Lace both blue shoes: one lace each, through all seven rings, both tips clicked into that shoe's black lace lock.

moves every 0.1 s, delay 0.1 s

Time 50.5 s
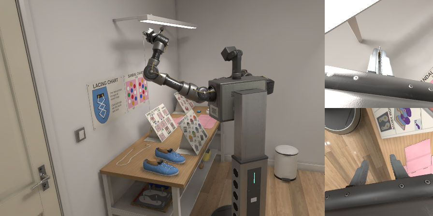C514 R606658768487599502414487549050e673573774 L467468721441465573529575560005e478538643

hold
hold
hold
hold
hold
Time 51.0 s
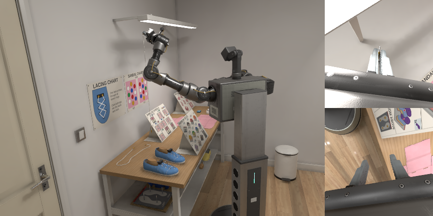C514 R606658768487599502414488549050e673573774 L467468721440464572528575560005e478538643

hold
hold
hold
hold
hold
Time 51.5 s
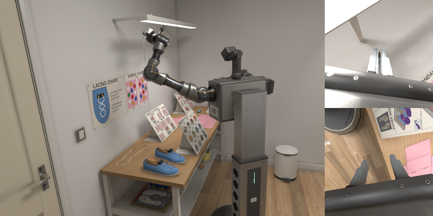C514 R606658768487599502414488549050e673573774 L467468721440465572528575560005e478538643

hold
R501500500 L501500501
L501500501 B500500496
B500500485
B500500470
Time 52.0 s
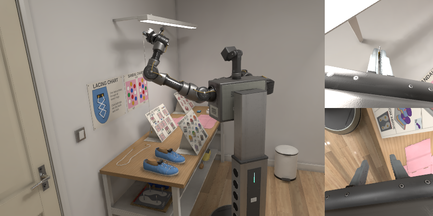C514 R606658768487599502414488549050e673573774 L467468721441465572528575560005e478538643

R502500501 L502499502 B500500455
B500500444
L504499503 B500500434
R502500501 B500500428
L502500500501501500500 B500500422
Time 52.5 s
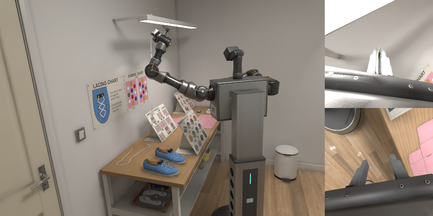C514 R629658770487599504425488565050e693573765 L484468751455465582539575553005e479538668

B499500421
B500500421
L501499499 B500500425
B500500431
R500500499 B500500439
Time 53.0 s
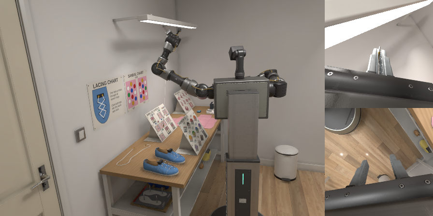C514 R660658766488599507443487581050e724573742 L515468784478464591552575542005e490538708

B500500450
L498500498 B500500462
R498499500 L497500498 B500500476
L496500498 B500500490
L496500499 B496500498
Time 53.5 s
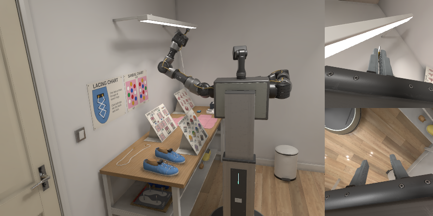C514 R680658759490599509458487590050e738573725 L540468801493464593558575533005e503538730

R498500500 B488500501
B478500501
B469500501
B460500501
B452500501
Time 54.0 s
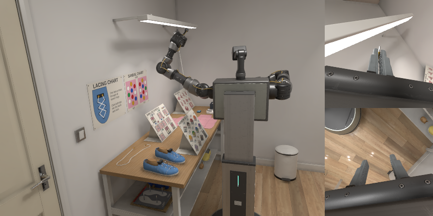C514 R676658751490599509458488590050e735573718 L536468793493464593558575533005e500539723

B445500501
B440500500
B435500500
B430500501
B427500501
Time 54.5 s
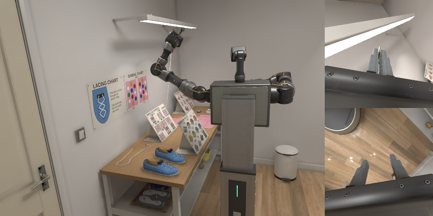C514 R666658722490599509458488590050e725573691 L525468764493464593558575533005e490539696

L500499497 B425500501
B426500500
B426500501
B429500501
B432500501
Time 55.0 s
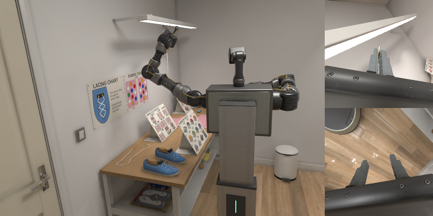C514 R652658686490599509457487590050e712573656 L512468727493464593558575533005e477539661

B436500500
B442500500
B448500501
B456500501
B464500500
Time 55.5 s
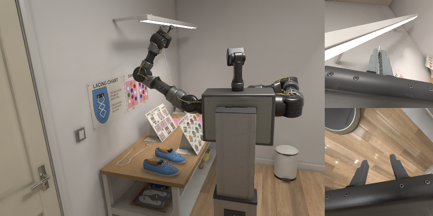C514 R642658657490599509457487589050e701573626 L501468697493464593558574534005e466539630

B472500500
B481500500
B490500500
B497500503
B500500509
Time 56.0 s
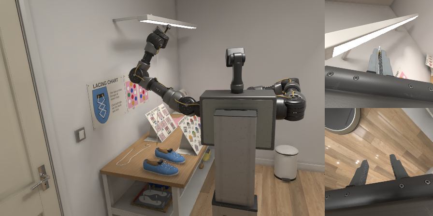C514 R638658647490599509457487589050e697573614 L497468687493464593558574534005e461539618

B501500519
B501500528
L497499496500499500500 B500500537
R498499499 L496499496 B500500545
B500500554
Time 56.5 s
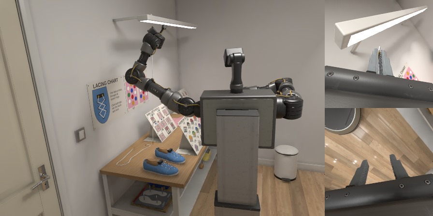C514 R628658652489599508449488585050e691573622 L484468679484464592554575539005e456539609

R499500500 L499500499 B500500560
B500500567
B500500573
R499499499 B500500577
B500500581
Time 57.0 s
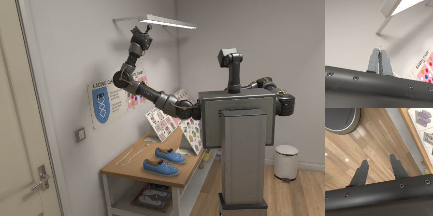C514 R599658658487599505431488571050e669573643 L453468651463464586543575550005e443538577

B500500583
L500499499 B500500586
B500500587
B500500587
L501500499 B500500586
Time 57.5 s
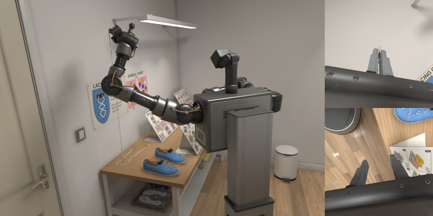C514 R566658657487599502414488550050e633573662 L426468610441464572528575560005e437539532

B500500584
B500500581
B500500577
B500500572
B500500567
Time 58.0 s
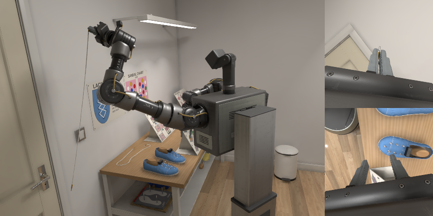C514 R528658643487599497403488520050e594573669 L411468555421464550508575566005e444539488

B500500560
L501499501 B500500552
R501500501 B500500545
L501499503 B500500536
B500500528
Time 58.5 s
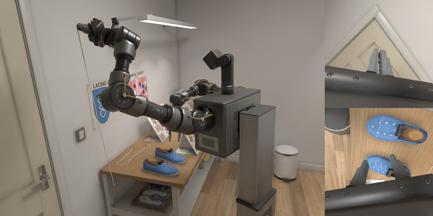C514 R509658629488599495401488501050e566573667 L410468520413464534495575566005e457538459

R501500501 B500500519
L501500502 B500500509
R501500501 L501500502
hold
hold
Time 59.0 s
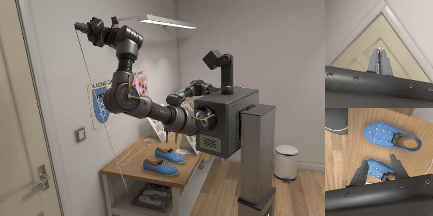C514 R504658626488599494401488496050e558573666 L411468512412464530492575566005e462538452

hold
hold
hold
hold
hold
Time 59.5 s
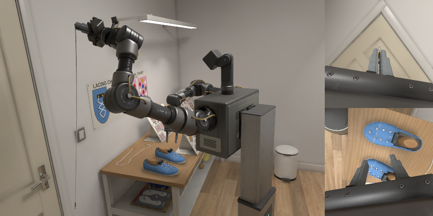C514 R505658626488599494401488496050e559573666 L411468513412464530492575566005e461538452

hold
hold
hold
hold
hold
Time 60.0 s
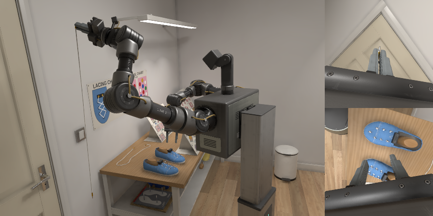C514 R505658626488599494401488496050e559573666 L411468513412464530492575566005e461538452

hold
hold
hold
hold
hold
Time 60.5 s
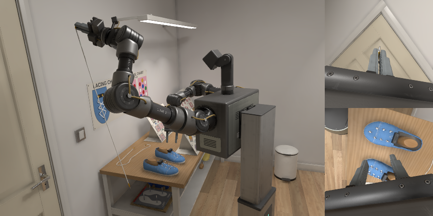C514 R505658626488599494401488496050e559573666 L411468513412464530492575566005e461538452

hold
hold
hold
hold
hold
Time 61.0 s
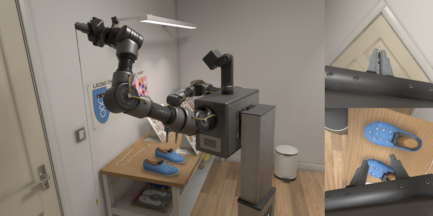C514 R505658626488599494401488496050e559573666 L411468513412464530492575566005e461538452

hold
hold
hold
hold
hold
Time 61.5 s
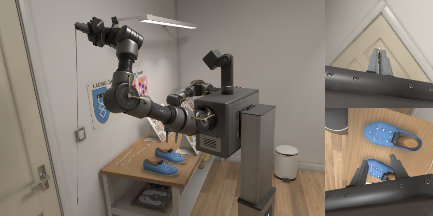C514 R505658626488599494401488496050e559573666 L411468513412464530492575566005e461538452

hold
hold
hold
hold
hold
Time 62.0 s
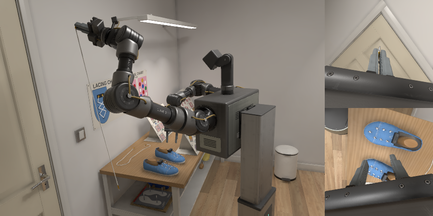C514 R505658626488599494401488496050e559573666 L411468513412464530492575566005e461538452

hold
hold
hold
hold
hold
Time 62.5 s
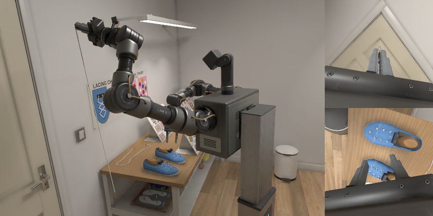C514 R505658626488599494401488496050e559573666 L411468513412464530492575566005e461538452

hold
hold
hold
hold
hold
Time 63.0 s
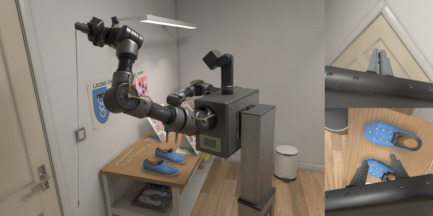C514 R505658626488599494401488496050e559573666 L411468513412464530492575566005e461538452

hold
hold
hold
hold
hold
